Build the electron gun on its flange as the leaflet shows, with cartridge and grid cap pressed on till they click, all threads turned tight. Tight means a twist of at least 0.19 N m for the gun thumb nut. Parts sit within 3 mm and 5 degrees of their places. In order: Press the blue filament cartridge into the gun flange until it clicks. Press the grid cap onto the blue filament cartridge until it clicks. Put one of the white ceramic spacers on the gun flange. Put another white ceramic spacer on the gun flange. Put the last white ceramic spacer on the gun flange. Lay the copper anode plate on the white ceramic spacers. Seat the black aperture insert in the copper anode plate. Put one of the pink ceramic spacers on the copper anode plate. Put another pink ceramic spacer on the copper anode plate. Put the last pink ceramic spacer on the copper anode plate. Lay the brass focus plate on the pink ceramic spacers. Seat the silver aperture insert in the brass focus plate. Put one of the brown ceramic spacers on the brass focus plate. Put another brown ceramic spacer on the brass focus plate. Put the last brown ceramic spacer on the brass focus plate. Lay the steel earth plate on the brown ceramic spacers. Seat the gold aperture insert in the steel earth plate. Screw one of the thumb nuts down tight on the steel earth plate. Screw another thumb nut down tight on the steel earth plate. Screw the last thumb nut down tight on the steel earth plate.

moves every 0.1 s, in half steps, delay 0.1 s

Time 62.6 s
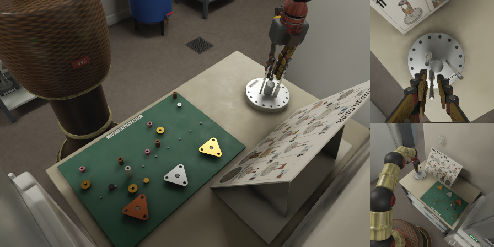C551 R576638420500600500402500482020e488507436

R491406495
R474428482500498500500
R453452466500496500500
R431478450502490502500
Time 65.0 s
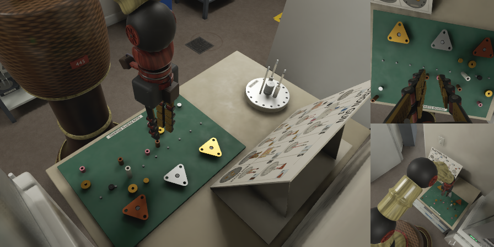C551 R484632347501600501446501416026e439480394

R422512441498486500500
R436524454498490500500
R455534468
R477534486
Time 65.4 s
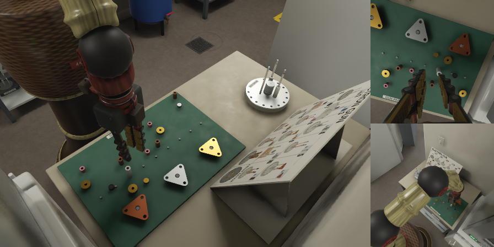C551 R469637335501600500455501411026e433483386

R494524497
R498512502
hold
R498496502500500500500
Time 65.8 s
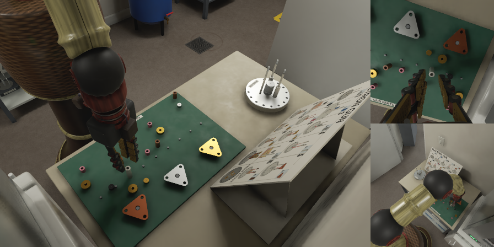C551 R467642334500600500455500411026e434486384

hold
hold
hold
hold
R500498502
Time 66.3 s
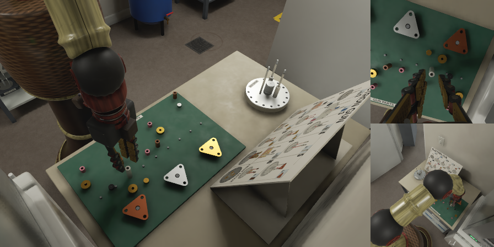C551 R467642334500600500455500411026e434486384

R502498504
hold
hold
hold
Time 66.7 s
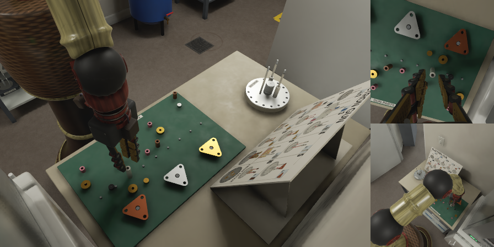C551 R468642334500600500455500411026e434486384

R496514500
R496530500
R498540500
R500536498
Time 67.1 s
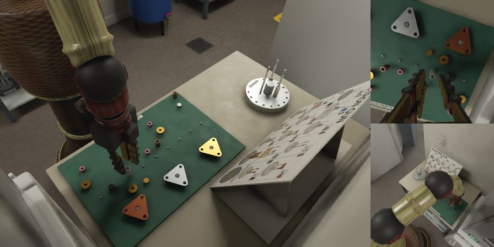C551 R467648334500600500455500411026e435491382

R498528502
R498516502
R498506502
hold
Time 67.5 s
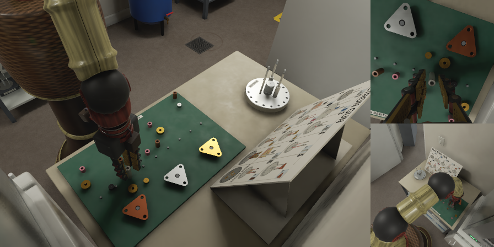C551 R467653334500600500455500411026e436494381

hold
R498496502500500500474
hold
hold
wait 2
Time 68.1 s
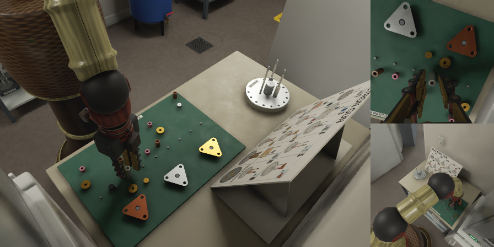C551 R467653334500600500455500411021e436494380

hold
hold
hold
hold
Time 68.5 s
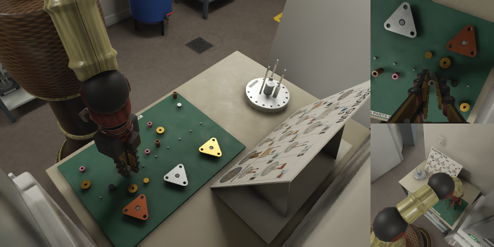C551 R467653334500600500455500411011e436494380

hold
hold
hold
R498478502
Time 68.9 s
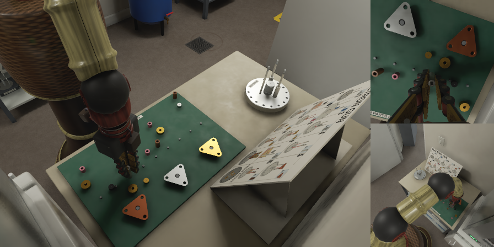C551 R467653334500600500455500411010e436494380

R502456504
R515440515500496500500
R533436529500492500500
R556444545500486500500
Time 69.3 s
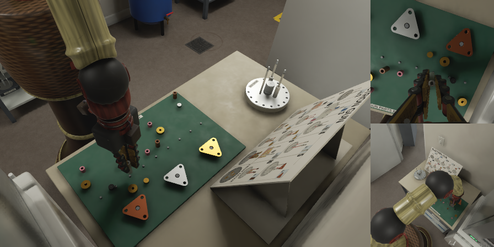C551 R470644336500600500457500410010e436486386

R571460556500480500500
R580472561500474500500
R580474561502472500500
R578474561502470500500
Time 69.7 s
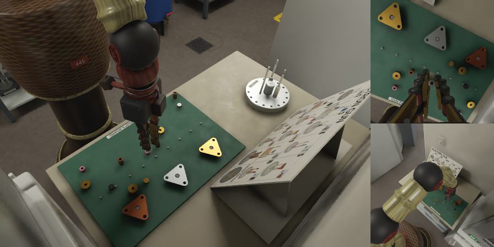C551 R486636348500600499472499404010e444482396

R576474564502470498500
R576472562502470498500
R576472562502470498500
R578474561500470500500
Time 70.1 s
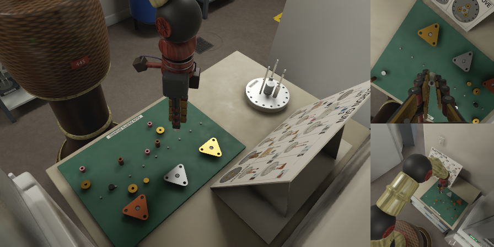C551 R501631360500600500491500400010e449480403

R576476562500470500500
R578474559502472498500
R578474559502472498500
R576474562502470498500
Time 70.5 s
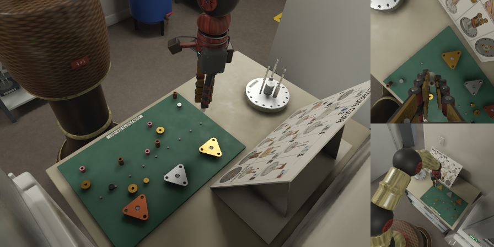C551 R521625375500600499516500401010e459480414

R576474562502470498500
R576472562502470498500
R576474562500470500500
R578472561500470500500
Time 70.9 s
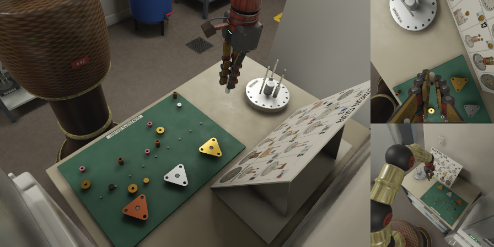C551 R538620389500600500538500408010e466482422

R576474562502470500500
R576474560502472498500
R574474560502474498500
R567476554500480498500
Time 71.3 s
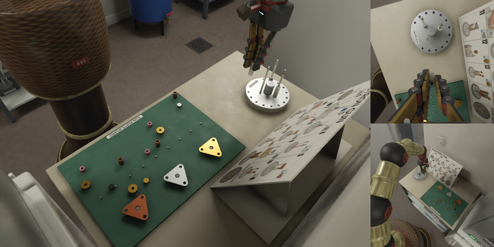C551 R555615402499600500557500418010e474486429

R556482545500488498500
R539502533502494498500
R524518522502496498500
R509526509
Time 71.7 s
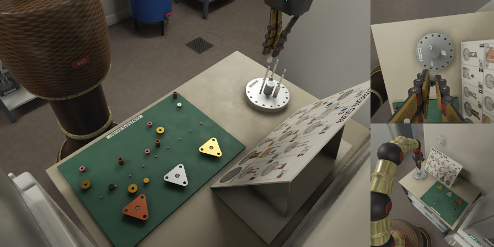C551 R567615411499600500564500423010e479491432

R502522504
R498510500
hold
hold
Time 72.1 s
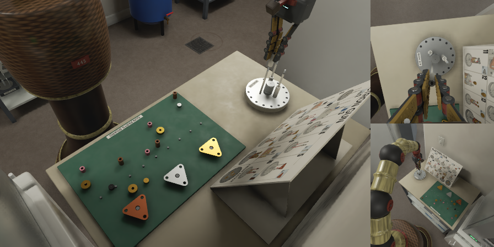C551 R568619412500600500565500424010e480494432

hold
hold
R496496500
R494496501
hold
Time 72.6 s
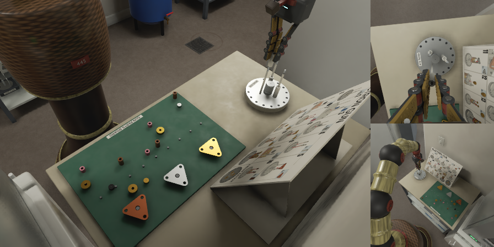C551 R568619412500600500565500424010e480493432

R494494499
hold
R496496500
hold
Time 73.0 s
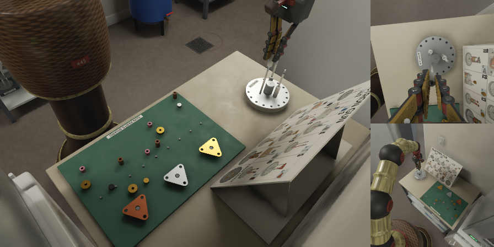C551 R568619412500600500565500424010e480493432

hold
R496498500
R496502500
R496504500
R498506500
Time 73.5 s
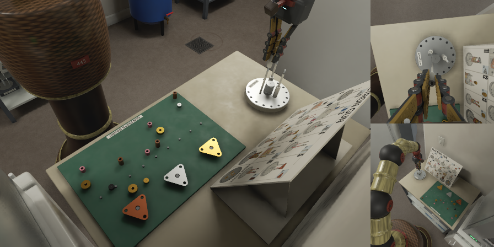C551 R568620412500600500565500424010e480494432

R496506500
R496504500
hold
hold
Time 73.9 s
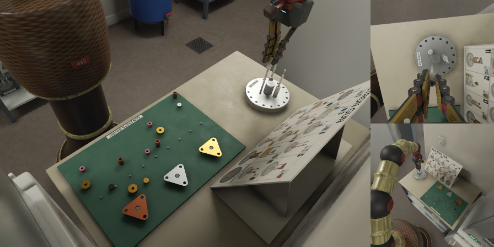C551 R568622412500600500565500424010e481495432

hold
R496516500
R496538500
R496554500
R498556500
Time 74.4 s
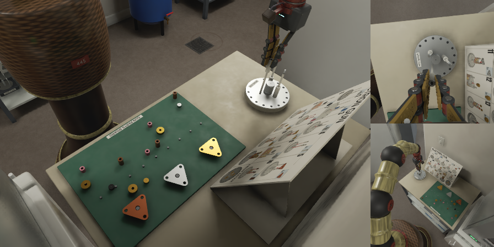C551 R568627412500600500565500424010e483499432

R496560500
R496558500
R496554500
R496550500
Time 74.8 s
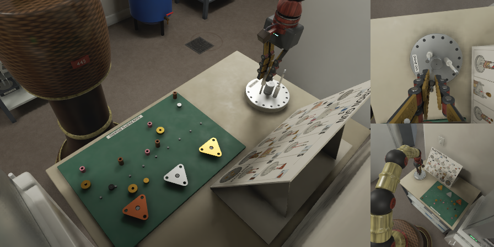C551 R568639412500600500565500424010e485506431

R496536500
R496522500
R496508500
hold
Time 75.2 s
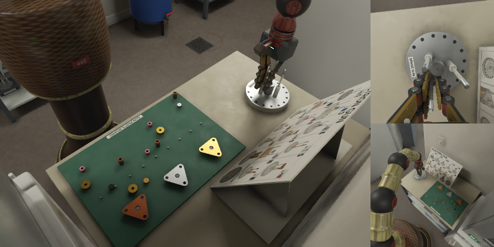C551 R568649412500600500565500424010e487512431

hold
R496500500500500500510
hold
hold
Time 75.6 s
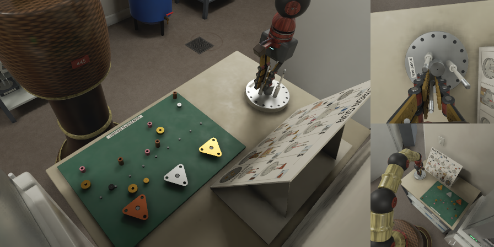C551 R568649412500600500565500424010e488512431

hold
hold
hold
hold
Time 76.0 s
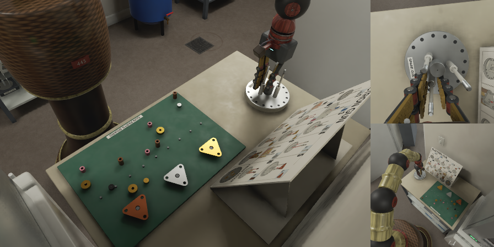C551 R568649412500600500565500424020e488513431

hold
hold
hold
R498476500
R496452500
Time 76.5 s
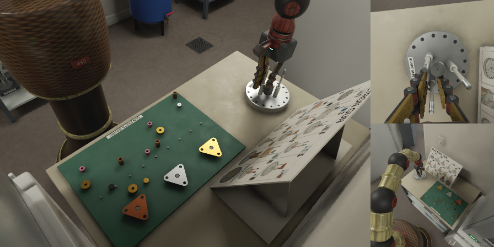C551 R568649412500600500565500424020e487512431

R496422500
R496406500500500500540
R498398498500500500540
R493408495500500502540
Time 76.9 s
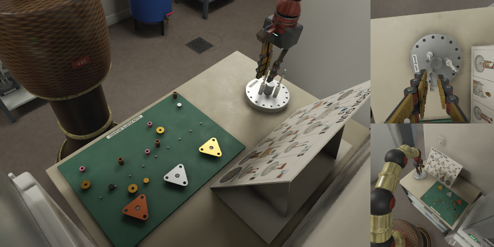C551 R568632412501600500565499424020e482499432

R478430480500504502540
R460454459500512500540
R441482441500522500540
R430500430500532500540
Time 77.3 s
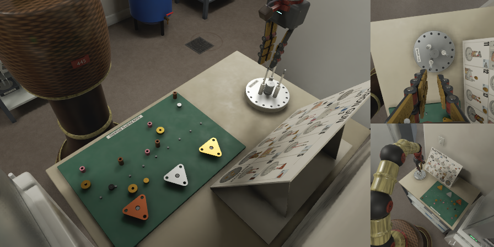C551 R562620406501600500560499420020e476490428

R425512424500542502540
R427512424500548502540
R427516426500550502537
R427514426498550500500
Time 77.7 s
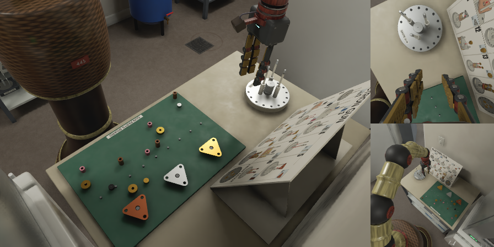C551 R548622391500600500536500407044e471487421

R425514424498550500500
R425514424500550500500
R425514424500550500500
R425516424498550502500
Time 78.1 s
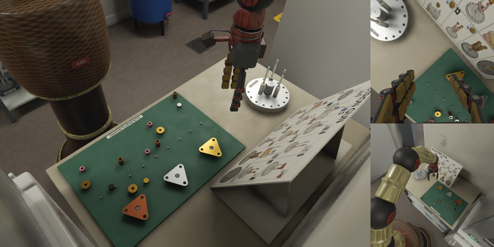C551 R531627372501600501493501400072e462486409

R427514426498550502500
R427516426498550500500
R427514426498550500500
R425514426500550500500
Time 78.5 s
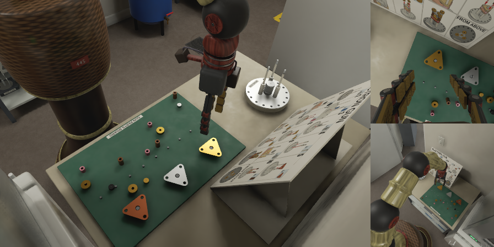C551 R516631356500600500456500410072e456487400

R425514424500550500500
R425516424498548502500
R427514424498548502500
R427514426498550500500
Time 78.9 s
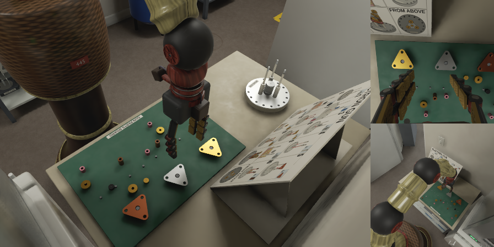C551 R500635339500600500426500432072e448489390

R427514426498550500500
R425516426498548500500
R429514424498540500500
R432518430500532500500
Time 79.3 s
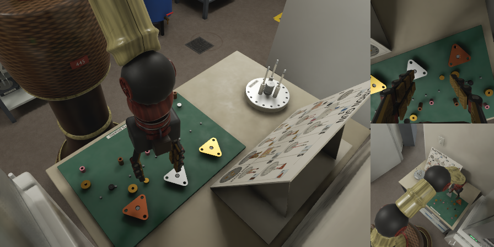C551 R486638324500600500408500460072e442492382

R445528447500520502500
R461538465498510502500
R482534483498504500500
R494524497
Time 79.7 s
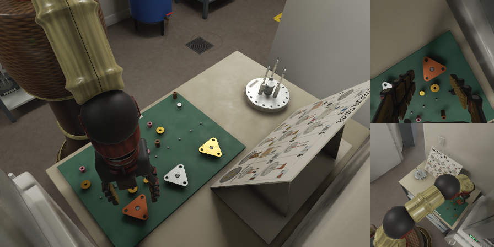C551 R474645312500600501403500476072e437499374

R498510502
hold
hold
hold
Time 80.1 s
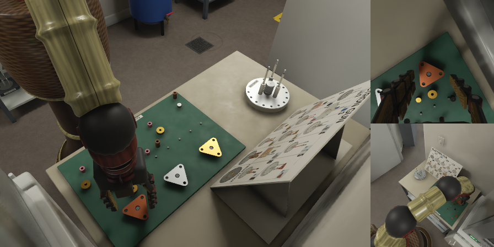C551 R473649311500600500403500477072e437502372

hold
hold
R502498502
R504498504
hold
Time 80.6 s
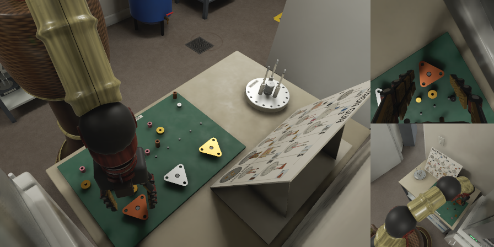C551 R474649311500600500403500477072e437502372

hold
hold
R498514498
R498530496
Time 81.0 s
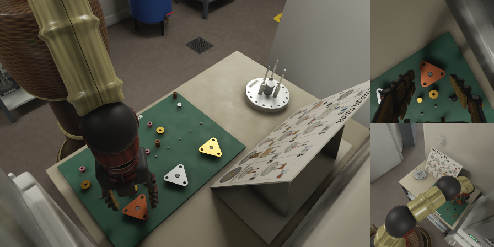C551 R474649311500600500403500477072e437502372

R496534498
R498522500498500500500
R498510502
hold
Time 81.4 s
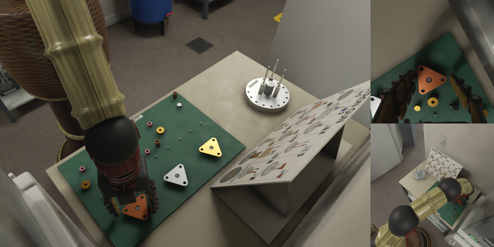C551 R474656310500600500403500477072e438507370

hold
R500496502500500500460
R500498502500500500460
R500498502500500500460
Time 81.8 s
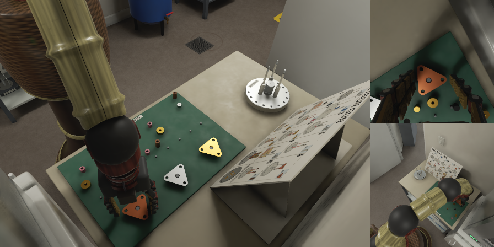C551 R474656310500600500403500477072e438507370

R498496502
R498494502500500500460
R498496502500500500460
R498496502500500500490
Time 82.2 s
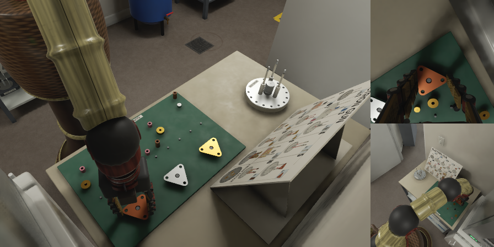C551 R474656310500600500403500477058e438508370

R500496502500500500490
R500496502500500500490
hold
R498496502
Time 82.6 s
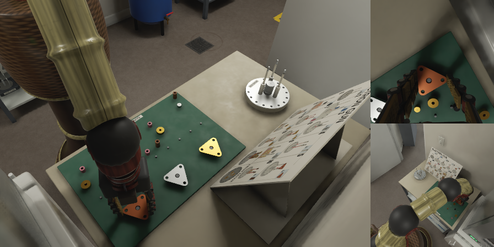C551 R474656310500600500403500477058e438508370

hold
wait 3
R500478504
R505458510
R522442526
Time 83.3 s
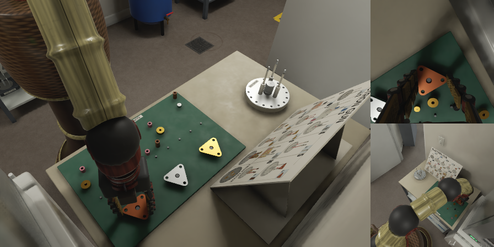C551 R474655310500600500403500477058e438507370

R540442547500500500500
R558454563
R569468574
R571476576
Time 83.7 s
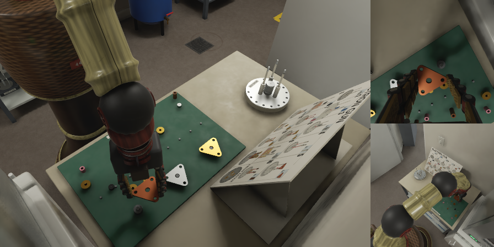C551 R484644321500600499403500477058e444496381

R571476574
R569476572502498500500
R567476572
R567476572
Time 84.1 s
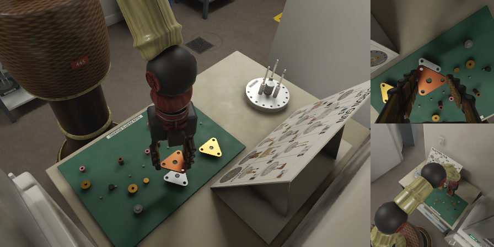C551 R500639337499600500403499476058e452492390

R567476572500498498500
R569476572
R569476572
R567476572
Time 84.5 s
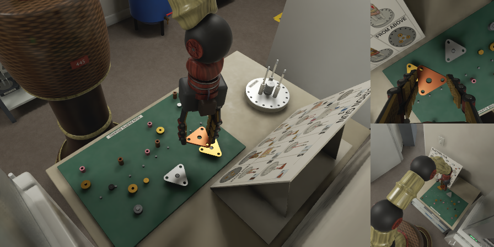C551 R513636351500600499403499475058e457490398

R567476572
R569476572
R567476572
R567476572
